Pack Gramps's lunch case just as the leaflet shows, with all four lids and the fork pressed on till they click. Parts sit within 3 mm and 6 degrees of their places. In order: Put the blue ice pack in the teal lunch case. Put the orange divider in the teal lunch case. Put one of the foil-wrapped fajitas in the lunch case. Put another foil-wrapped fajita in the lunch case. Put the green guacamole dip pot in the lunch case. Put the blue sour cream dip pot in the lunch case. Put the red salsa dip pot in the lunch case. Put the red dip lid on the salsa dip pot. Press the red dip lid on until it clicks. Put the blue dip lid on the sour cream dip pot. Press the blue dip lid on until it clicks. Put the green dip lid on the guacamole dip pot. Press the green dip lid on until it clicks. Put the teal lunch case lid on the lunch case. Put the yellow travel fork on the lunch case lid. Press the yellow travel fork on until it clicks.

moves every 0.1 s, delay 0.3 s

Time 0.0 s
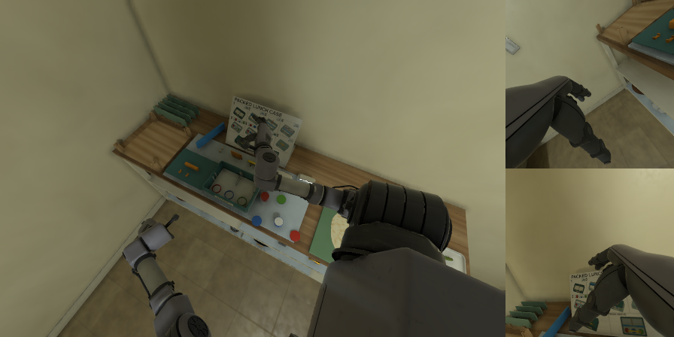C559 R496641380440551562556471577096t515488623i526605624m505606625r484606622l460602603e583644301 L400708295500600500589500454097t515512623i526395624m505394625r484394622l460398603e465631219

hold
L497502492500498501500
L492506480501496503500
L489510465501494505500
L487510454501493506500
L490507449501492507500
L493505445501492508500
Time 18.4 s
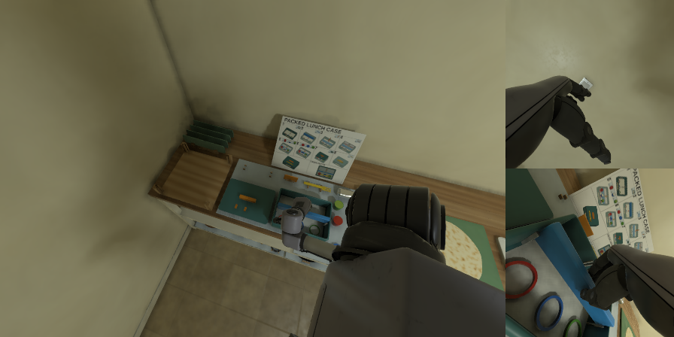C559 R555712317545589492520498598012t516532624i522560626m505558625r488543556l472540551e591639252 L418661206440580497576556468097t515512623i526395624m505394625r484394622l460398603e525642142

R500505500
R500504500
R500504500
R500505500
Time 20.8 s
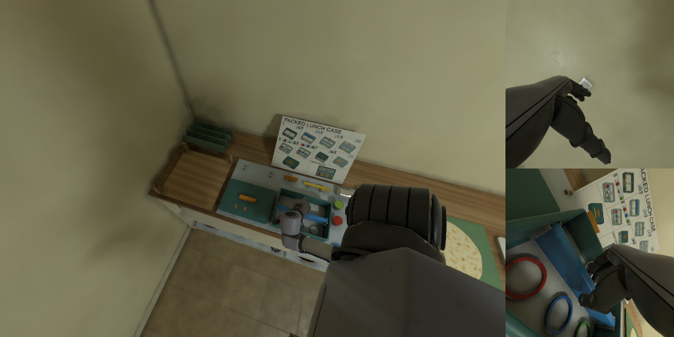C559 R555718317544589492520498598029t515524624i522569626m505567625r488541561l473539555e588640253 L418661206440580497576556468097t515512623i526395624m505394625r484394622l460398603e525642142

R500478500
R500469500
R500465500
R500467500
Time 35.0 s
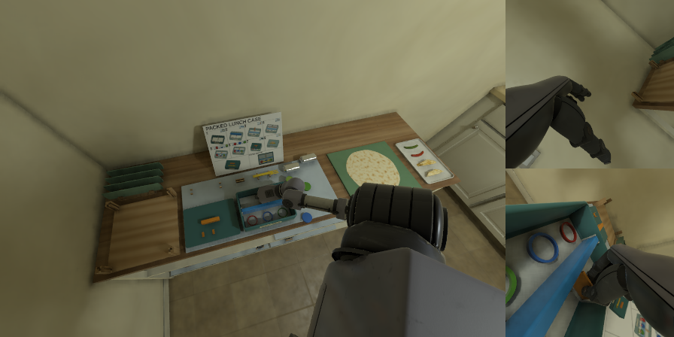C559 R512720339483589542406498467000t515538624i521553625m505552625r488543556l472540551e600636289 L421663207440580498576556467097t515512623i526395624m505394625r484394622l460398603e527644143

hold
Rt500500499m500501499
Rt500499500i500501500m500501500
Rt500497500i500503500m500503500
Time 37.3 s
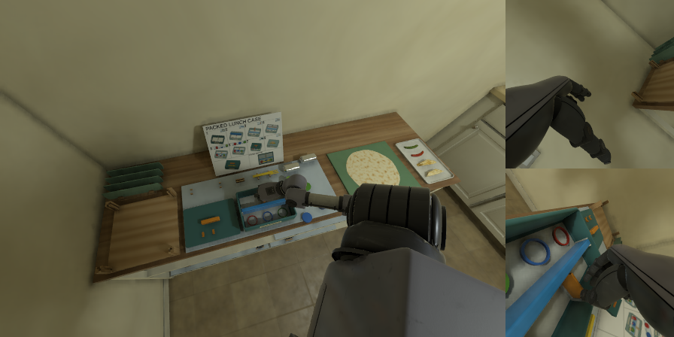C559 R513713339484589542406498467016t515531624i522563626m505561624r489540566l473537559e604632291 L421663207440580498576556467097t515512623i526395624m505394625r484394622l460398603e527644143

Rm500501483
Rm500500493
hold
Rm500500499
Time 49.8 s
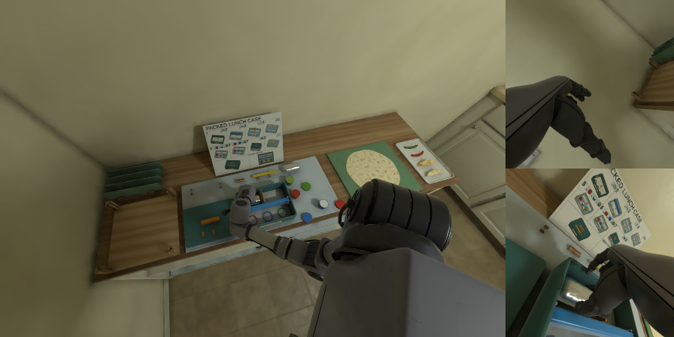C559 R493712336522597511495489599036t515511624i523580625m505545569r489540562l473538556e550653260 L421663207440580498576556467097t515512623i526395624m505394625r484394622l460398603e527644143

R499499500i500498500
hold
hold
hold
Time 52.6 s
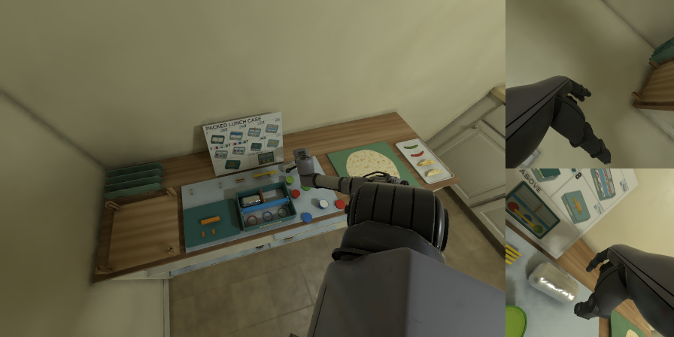C559 R565715390528595516488487598041t515508624i524585625m505544574r489540566l473538559e600628306 L421663207440580498576556467097t515512623i526395624m505394625r484394622l460398603e527644143

R499519499
R500521500
R499519500
R500515500t500503500i500498500
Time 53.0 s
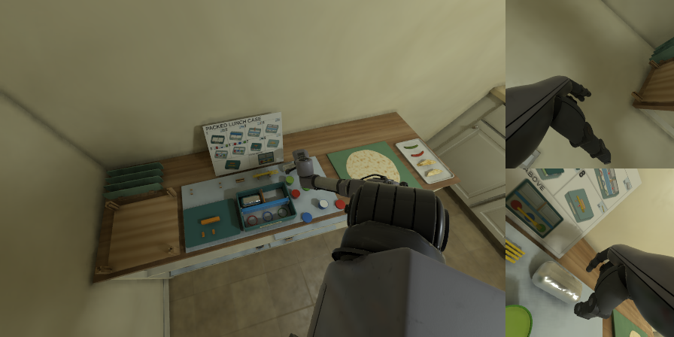C559 R564718389527595517487486598041t515508624i524585625m505544574r489540566l473538559e598630305 L421663207440580498576556467097t515512623i526395624m505394625r484394622l460398603e527644143

R501509500t500506500i500494500
R500504500
Ri500495500
Ri500495500
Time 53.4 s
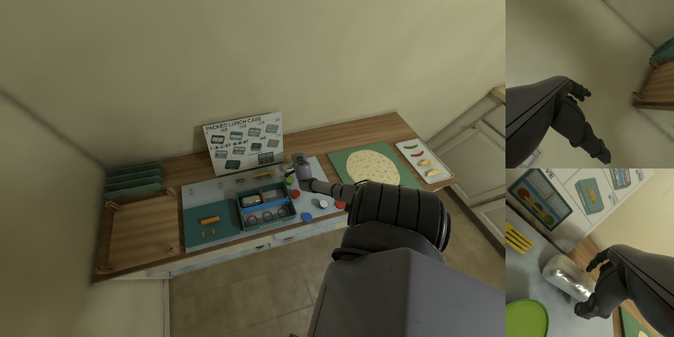C559 R564726390527595517487486598040t515509624i524584625m505544574r489540566l473538559e592635302 L421663207440580498576556467097t515512623i526395624m505394625r484394622l460398603e527644143

Rt500501500i500495500
Rt500502500i500495500
Rt500504500i500496500
Ri500496500
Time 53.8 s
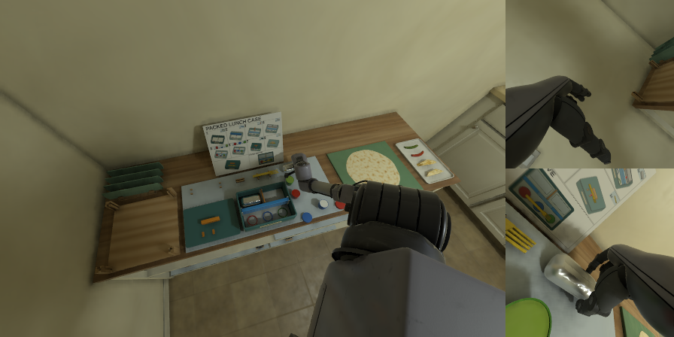C559 R564726389527595517487486598031t515514624i523577625m505544574r489540566l473538559e591636302 L421663207440580498576556467097t515512623i526395624m505394625r484394622l460398603e527644143

Rt499500500i500500501
Rt500506499i500494499m500500499
Rt501513498i499488497m500500497r500500497l500500498
Rt501517497i498483495
Rm500500497r500500497l500500497
Rt502518497i499484496m500500497r500500497
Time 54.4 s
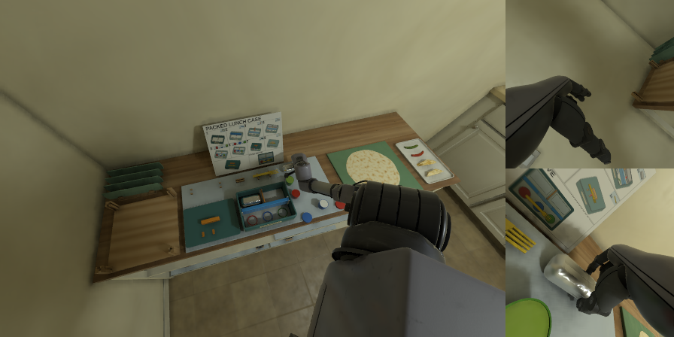C559 R564726389527595517487486598027t515517624i523573626m505544573r489540566l473538559e591636302 L421663207440580498576556467097t515512623i526395624m505394625r484394622l460398603e527644143

R500498500m500500497l500500498
R500488500m500500497r500500497l500500498
R500476501500500499500m500500497r500501497l500500498
R500464501501500497500
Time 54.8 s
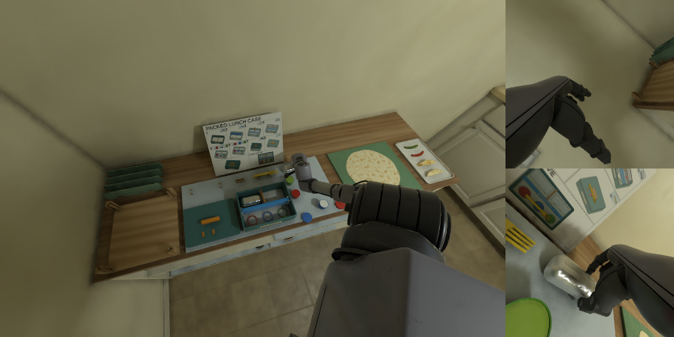C559 R564726389527595517487486598024t514518624i523571625m505544569r489540561l473538556e591636302 L421663207440580498576556467097t515512623i526395624m505394625r484394622l460398603e527644143

R499455500501500495500m500500497r500501498l500501498
R497450497501500493500
R493449493501501492500t504517497m500501498r500501498l500501498
R486454483501501493500
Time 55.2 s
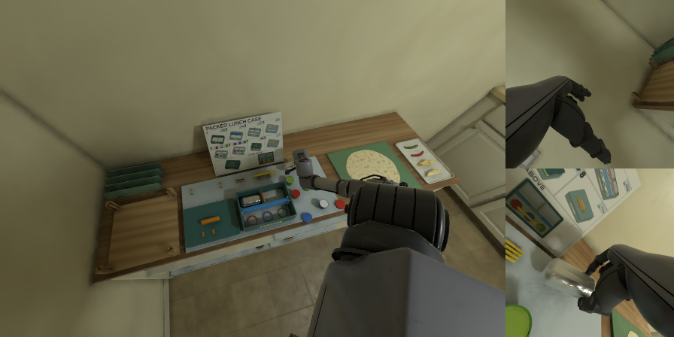C559 R564715389530594518487485598024t514518624i523572625m505544566r488541558l473538554e598631304 L421663207440580498576556467097t515512623i526395624m505394625r484394622l460398603e527644142

R480464474501500493500
R474478465501500492500m500501499r500501500l500501499
R469492460502501492500
R467500457502501493500
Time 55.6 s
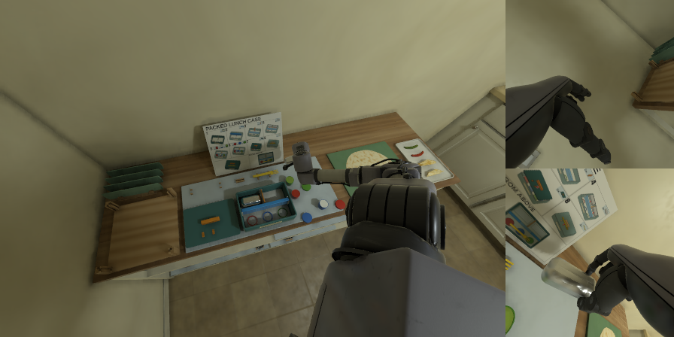C559 R561695385539590520486485598025t515518624i523572625m505545564r488542556l473539552e607618311 L421663207440580498576556467097t515512623i526395624m505394625r484394622l460398603e527644142

R466501456502500493500
R467501456501500493500
R467502456501500493500
R469506459502500493500
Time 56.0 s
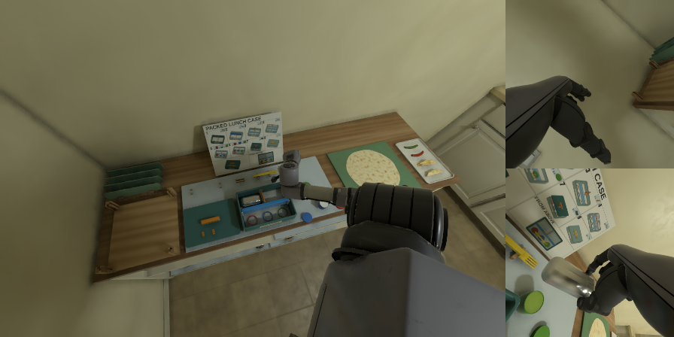C559 R548691368549585522484484597025t515518624i523572625m505545563r488543556l472540551e601632298 L421663207440580498576556467097t515512623i526395624m505394625r484394622l460398603e528644143

R472512462502500494500
R481522474501500496500
R491529489501500497500
R498530499
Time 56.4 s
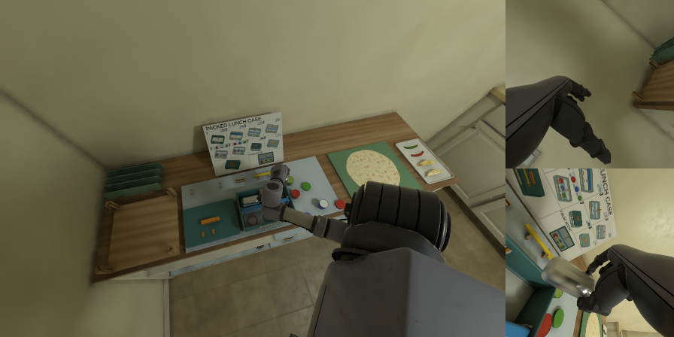C559 R535692350557579524483483597025t515518624i523572625m505545563r488543556l472540551e583648275 L421663207440580498576556467097t515512623i526395624m505394625r484394622l460398603e528644143

R500525500
R501515500
hold
hold
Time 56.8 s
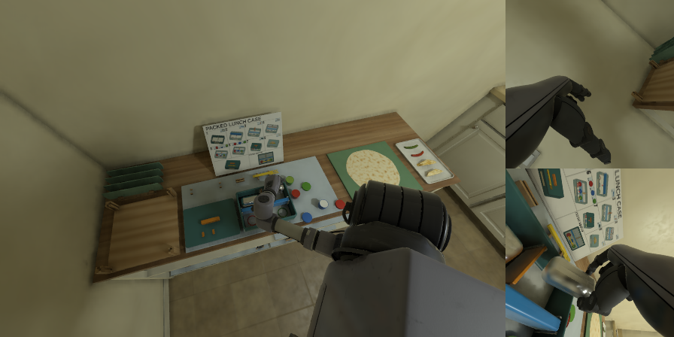C559 R531703346560576525482483597025t515518624i523572625m505545563r488543556l472540551e573651266 L421663207440580498576556467097t515512623i526395624m505394625r484394622l460398603e528644143

hold
R500500500
R500502499499500501500
R500504499499499501500
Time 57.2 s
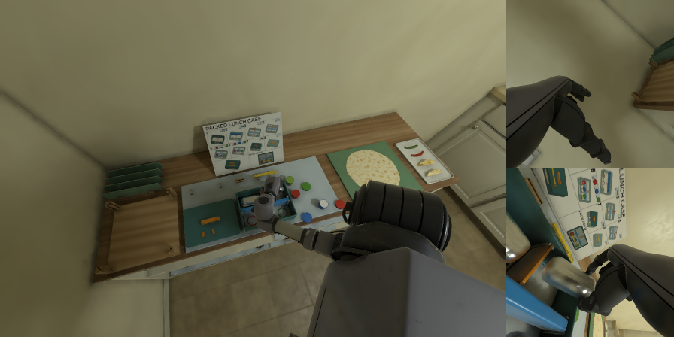C559 R532706346560576525482483597025t515518624i523572625m505545563r488543556l472540551e572651266 L421663207440580498576556467097t515512623i526395624m505394625r484394622l460398603e527644143

R500505499499499501500
R499505499499499501500
R499504499499499501500
R499504499499499501500
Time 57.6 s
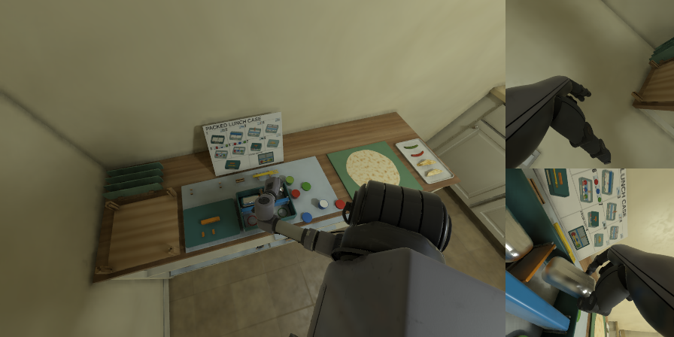C559 R532707345559577524481484597025t515518624i523572625m505545563r488543556l472540551e573651266 L421663207440580498576556467097t515512623i526395624m505394625r484394622l460398603e527644143

R500505500
R500505500500499501500
R500505500
R500505500
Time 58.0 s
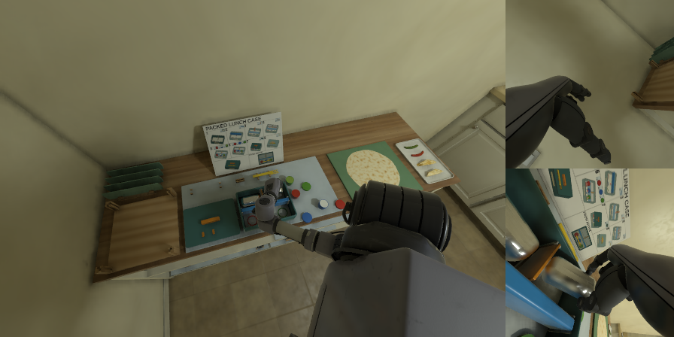C559 R531709345558578524480485597025t515518624i523572625m505545563r488543556l472540551e573651266 L421663207440580498576556467097t515512623i526395624m505394625r484394622l460398603e527644143

R499505500
R500505500
R500505500
R500504500
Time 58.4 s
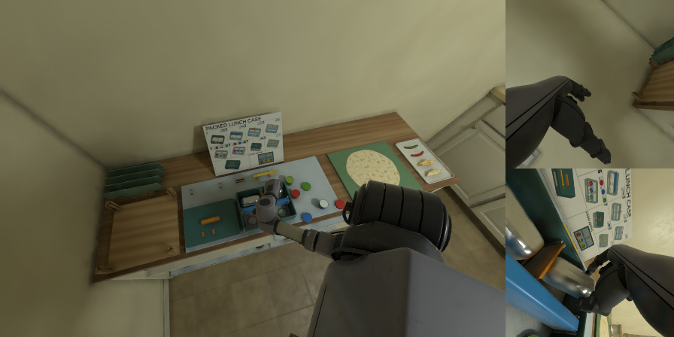C559 R531711345557578525480484597025t515518624i523572625m505545563r488543556l472540551e573651266 L421663207440580498576556467097t515512623i526395624m505394625r484394622l460398603e527644143

R500504500
R500505500
hold
hold
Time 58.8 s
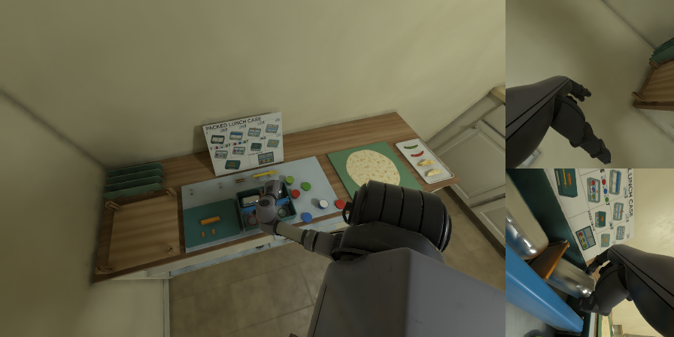C559 R531714345557578525480484597025t515518624i523572625m505545563r488543556l472540551e572651266 L421663207440580498576556467097t515512623i526395624m505394625r484394622l460398603e527644143

hold
R501500499t502513498i499488498
Rt501504499i500496499
Rt500499500i500500499
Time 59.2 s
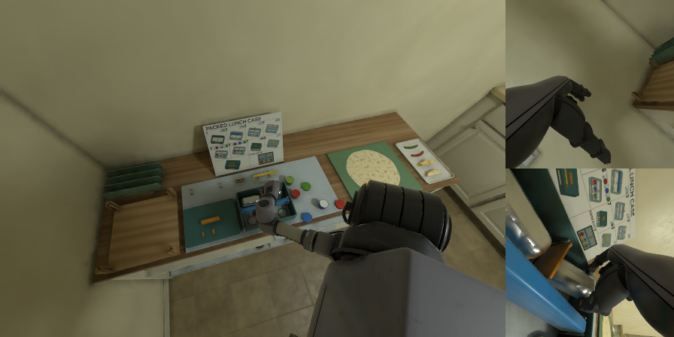C559 R531715345557578525480484597025t515518624i523572625m505545563r488543556l472540551e571651266 L421663207440580498576556467097t515512623i526395624m505394625r484394622l460398603e527644143

Ri500501500
hold
Rt500499500i500501500
Rt500497500i500502500
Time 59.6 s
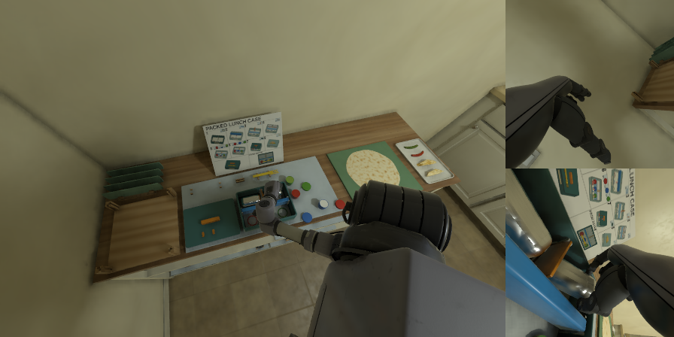C559 R531715345557578525480484597028t515516624i523573625m505545563r488543556l472540551e572651266 L421663207440580498576556467097t515512623i526395624m505394625r484394622l460398603e527644143

R500499500t500496500i500503500
R500492500t500498500m500499502r500499501l500499501
R500484500i500502500m500499505r500498504l500499503
R500481500m500499505r500499505l500499504
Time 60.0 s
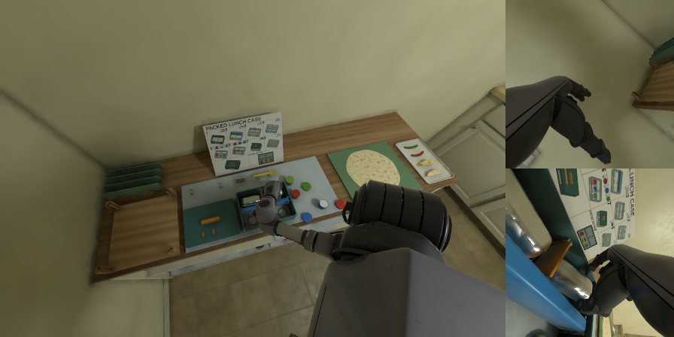C559 R531715345557578525480484597031t515514624i523575625m505545563r488543556l472540551e572651266 L421663207440580498576556467097t515512623i526395624m505394625r484394622l460398603e527644143

R500483500t500501500i500501500m500500506r500499505l500499505
R500490500i500501500m500500505r500499505l500499505
Rm500499505r500499504
Rr500499503l500500502
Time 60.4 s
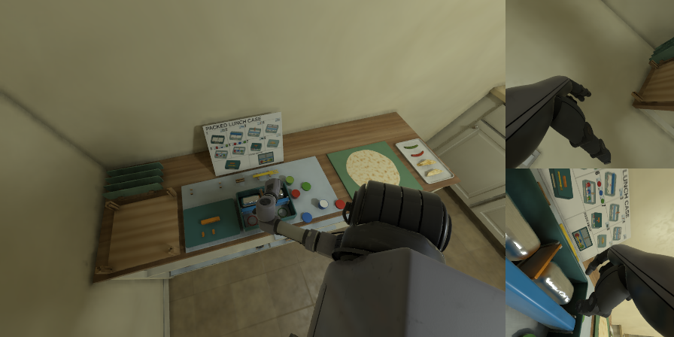C559 R531708345557578525480484597033t515513624i523578625m505544568r488541560l473539554e573651266 L421663207440580498576556467097t515512623i526395624m505394625r484394622l460398603e527644143

Rm500500502l500500501
R500499499r500500501l500500501
R500493499m500500501
R500487500
R500490501
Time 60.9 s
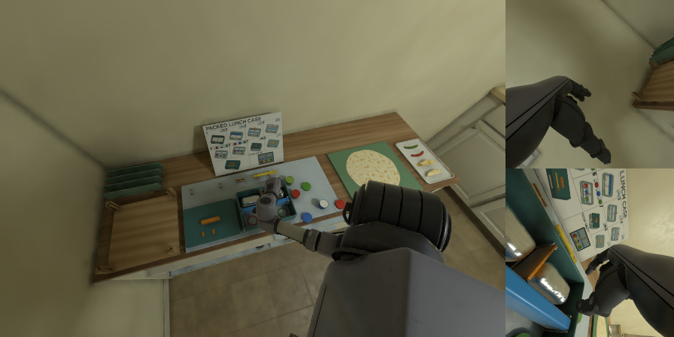C559 R531707345557578525480484597032t515514624i523578625m505543573r489540565l473538559e574651266 L421663207440580498576556467097t515512623i526395624m505394625r484394622l460398603e527644143

R500496500
hold
R500500500
hold
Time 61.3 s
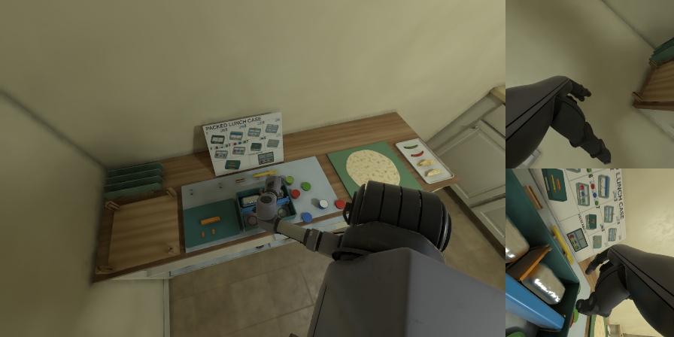C559 R531703345557578525480484597032t515514624i523578625m505543574r489540566l473538559e575650265 L421663207440580498576556467097t515512623i526395624m505394625r484394622l460398603e527644143

B495498501
B485495503
B473492506
B463488509
B454485511
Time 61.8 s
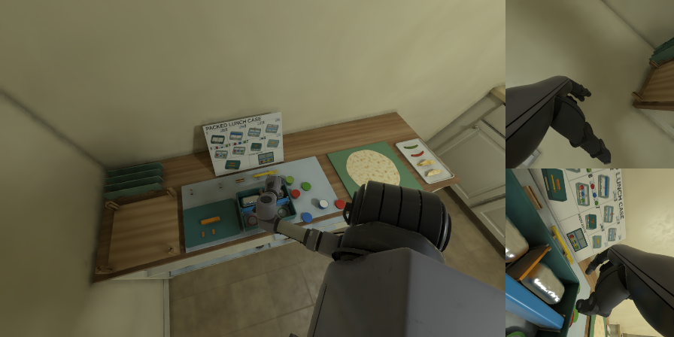C559 R531703345557578525480484597032t515514624i523578625m505543574r489540566l473538559e575650265 L421662207440580498576556467097t515512623i526395624m505394625r484394622l460398603e528644142

B448483512
B442481513
B438480514
B435479514
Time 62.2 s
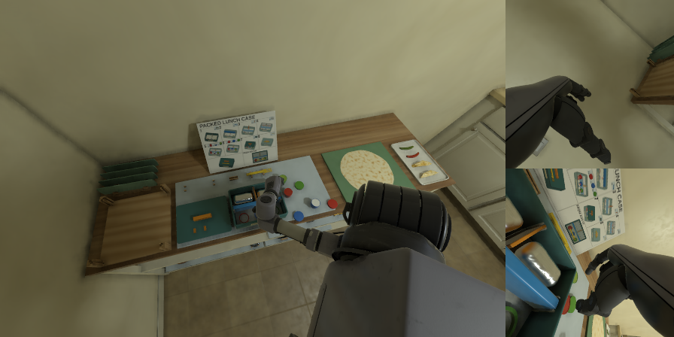C559 R532706346557578525479484596032t515514624i523578625m505543574r489540566l473538559e577653267 L424666207440580497577556468097t515512623i526395624m505394625r484394622l460398603e531647143

B435479515
B437479514
B441481513
B445482512
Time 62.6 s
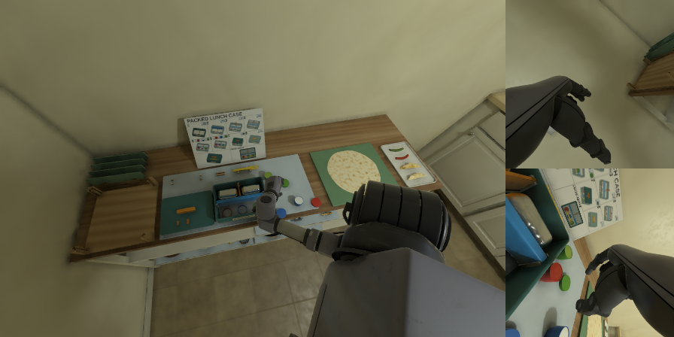C560 R532707347557578525479484596032t515514624i523578625m505543574r489540566l473538559e577654268 L423666208440580497577556468097t515512623i526395624m505394625r484394622l460398603e531648144

B453485511
B461487509
B470490507
B481494505
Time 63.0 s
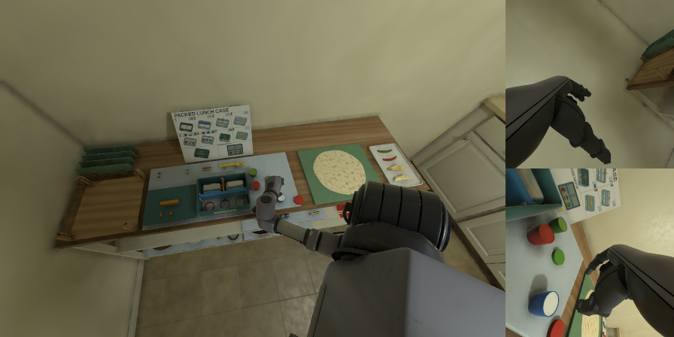C560 R535703342557578525479485597032t515514624i523578625m505543574r489540566l473538559e578651262 L425663204441580498576556467097t515512623i526395624m505394625r484394622l460398603e531644139

B492498502
hold
hold
hold
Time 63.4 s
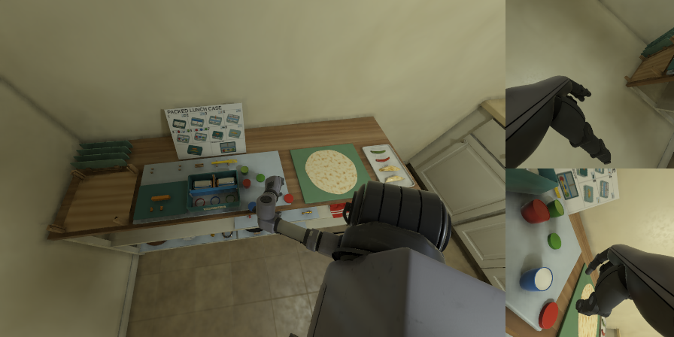C560 R533704341556578526477484596032t515514624i523578625m505543574r489540566l473538559e579652263 L427664200441580496577556470097t515512623i526395624m505394625r484394622l460398603e535646139

hold
R491500508499497501500t500499500i500502500
R482500516497493501500t500496500i501505500
R472500525496489501500
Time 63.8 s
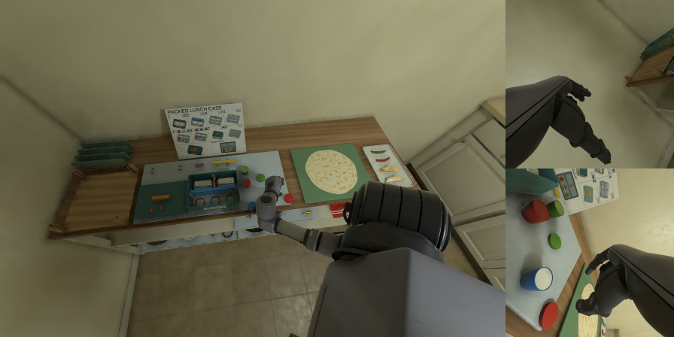C559 R528705347557578525479484596032t515514624i523578625m505543574r489540566l473538559e573653268 L419665208440580497577556468097t515512623i526395624m505394625r484394622l460398603e527647144

R467500529495487502500
R464500532495486502500
R464500533494486502500
R463500533494485502500
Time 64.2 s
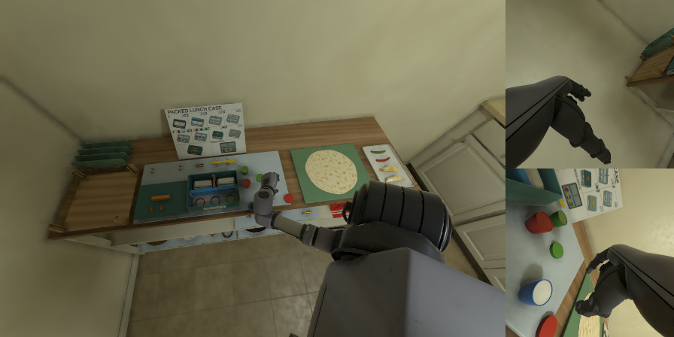C559 R522706353554580527470488595037t515511624i524582625m505543574r489540566l473538559e570654272 L419665208440580497577556468097t515512623i526395624m505394625r484394622l460398603e527647144

R464500532494485502500
R464501531494486501500
R463502532494486501500
R465506531495486501500
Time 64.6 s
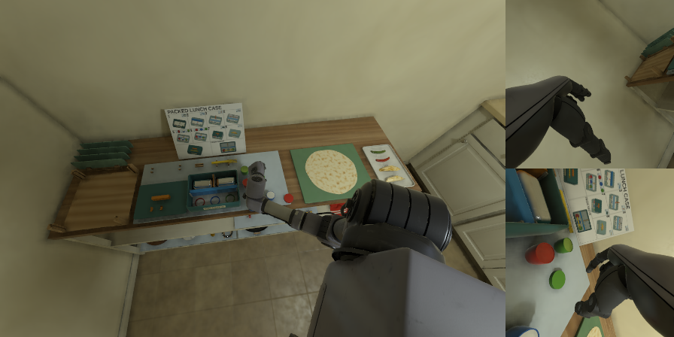C559 R505706367546583531451495587038t515510624i524583625m505543574r489540566l473538559e561654285 L419665208440580497577556468097t515512623i526395624m505394625r484394622l460398603e527646144

R470512527495486501500
R482517516496491501500
R492519507498495501500
R499515500
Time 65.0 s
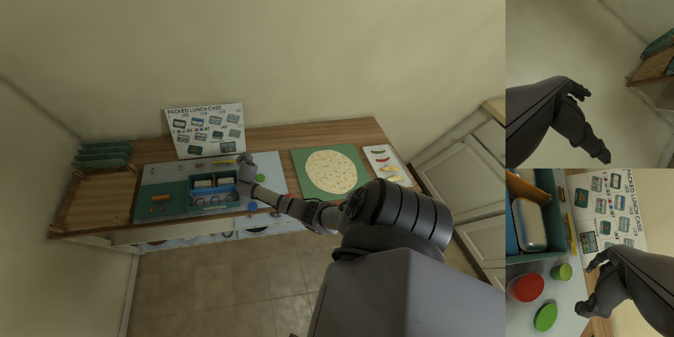C559 R490708380539586532435501576038t515510624i524583625m505543574r489540566l473538559e549652296 L419665208440580497576556468097t515512623i526395624m505394625r484394622l460398603e527646144

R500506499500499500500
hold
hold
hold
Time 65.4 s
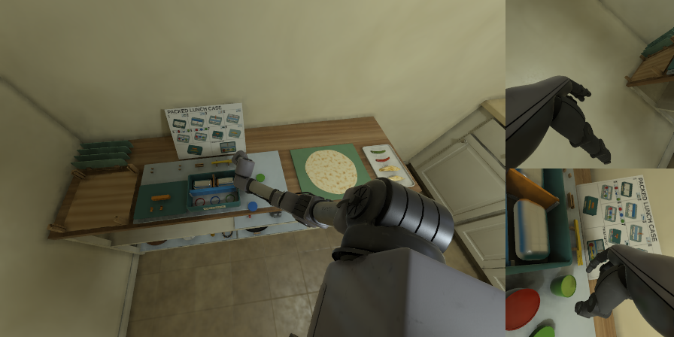C559 R485714385535588532428504569038t515510624i524583625m505543574r489540566l473538559e543651300 L419665208440580497577556468097t515512623i526395624m505394625r484394622l460398603e527647144

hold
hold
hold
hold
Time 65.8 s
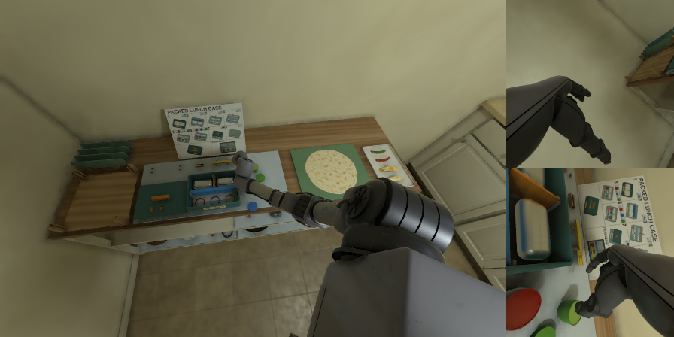C559 R485714385535588532428504569038t515510624i524583625m505543574r489540566l473538559e543651300 L419665208440580497577556468097t515512623i526395624m505394625r484394622l460398603e527647144

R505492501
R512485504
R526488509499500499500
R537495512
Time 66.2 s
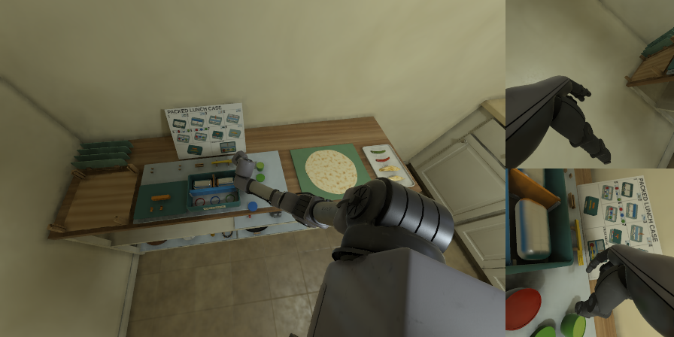C559 R485714384535588532428504569038t515510624i524583625m505543574r489540566l473538559e543651300 L419665208440580497577556468097t515512623i526395624m505394625r484394622l460398603e527647144

R543500513498500499500
R540504512498500499500
R527510509
R513514504
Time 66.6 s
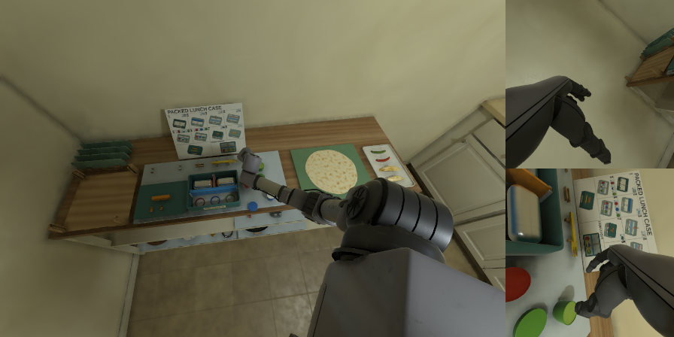C559 R495710388536588532428505569038t515510624i524583625m505543574r489540566l473538559e554650303 L419665208440580497577556468097t515512623i526395624m505394625r484394622l460398603e527647144

R504511501500501499500
hold
R500500500500500500500
hold
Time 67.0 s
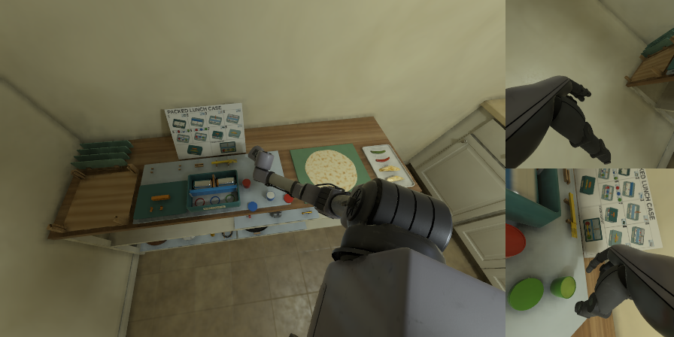C559 R507714391537588530428507569038t515510624i524583625m505543574r489540566l473538559e562648306 L419665208440580497577556468097t515512623i526395624m505394625r484394622l460398603e527647144

hold
R499506501
R500513501
R500519500
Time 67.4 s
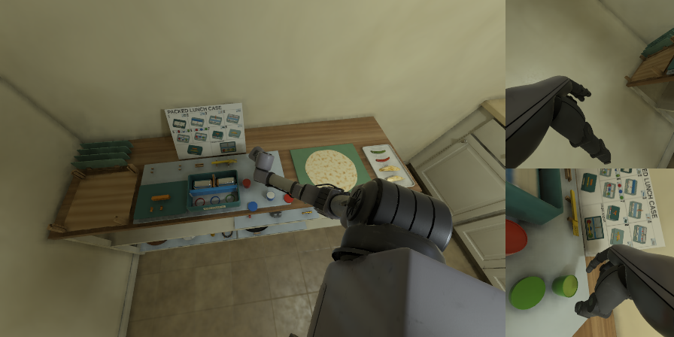C559 R507715391537588530428507569038t515510624i524583625m505543574r489540566l473538559e562648306 L419665208440580497577556468097t515512623i526395624m505394625r484394622l460398603e527647144

R500521499
R499518500
R500514500t500503500i500498500
R500509500t500506500i500495500
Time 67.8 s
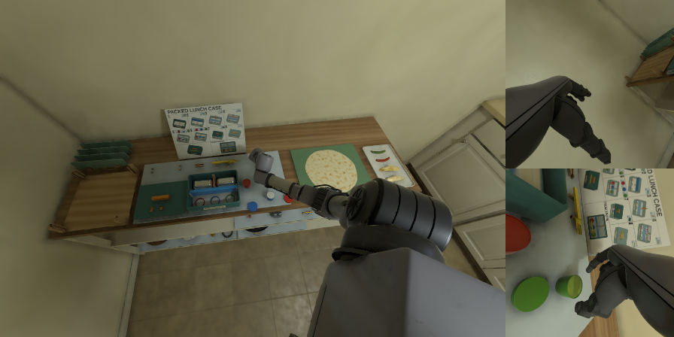C559 R507720391538588530428507569038t515510624i524583625m505543574r489540566l473538559e559648305 L419665208440580497577556468097t515512623i526395624m505394625r484394622l460398603e527647144

hold
Ri500495500
Rt500502500i500495500
Rt500502500
